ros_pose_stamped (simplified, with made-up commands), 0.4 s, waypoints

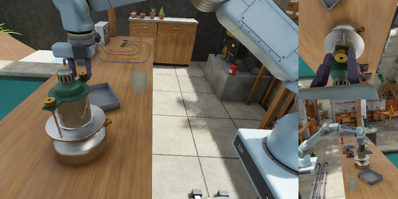R 694 -129 235, 0 0 -100, -99 -10 0, 33. Base. Camera 504 343 460, -1 -84 -55, -100 -2 5
pose: {position: {x: 0.6936, y: -0.1292, z: 0.2352}, orientation: {x: -0.742, y: 0.670, z: -0.001, w: 0.001}}
gripper: {position: 0.0331}
base: {forward: 0.0000, left: 0.0000, turn_left: 0.000}

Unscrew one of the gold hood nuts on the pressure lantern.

pose: {position: {x: 0.6934, y: -0.1188, z: 0.2349}, orientation: {x: -0.448, y: 0.894, z: -0.001, w: 0.001}}
base: {forward: 0.0000, left: 0.0001, turn_left: 0.000}
